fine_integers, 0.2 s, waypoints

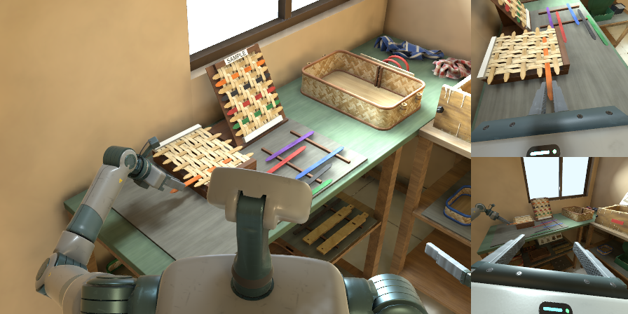R 341 -451 1108, 89 37 -25, 33 -92 -20, 128. L 777 216 920, 49 -50 -72, -71 -70 0, 15. Base. Camera -573 9 2030, 80 2 -60, 2 -100 -1
34145,-45086,110798,-22284,-2124,-16494,12800,77695,21616,91990,24611,-10349,9941,1466,0,0,0

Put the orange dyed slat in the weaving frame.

34148,-45125,110776,-22273,-2136,-16507,12800,79954,19119,92070,24565,-10396,9918,30,-5,26,-6
